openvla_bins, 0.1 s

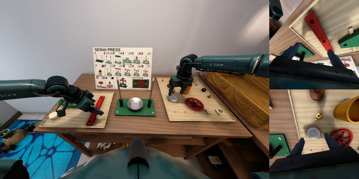R 261 22 568, 1 74 67, 99 -11 11, 69. L -206 94 487, 32 50 80, -65 -50 57, 98. Base. Head 2 42. Camera 466, 0 -74 -67

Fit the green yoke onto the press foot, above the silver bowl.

128 128 128 128 128 128 159 110 122 133 124 139 144 219 128 128 128 128 128
